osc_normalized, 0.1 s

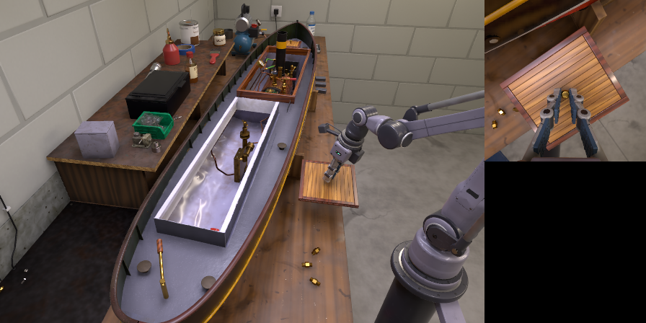R 231 -265 947, 21 -15 -96, -60 -80 0, 15. Camera 361 567 1588, 14 -79 -59, -99 -17 0

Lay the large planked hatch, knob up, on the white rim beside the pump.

[-0.006, -0.062, 0.138, 0.001, -0.001, -0.021, 0.99]
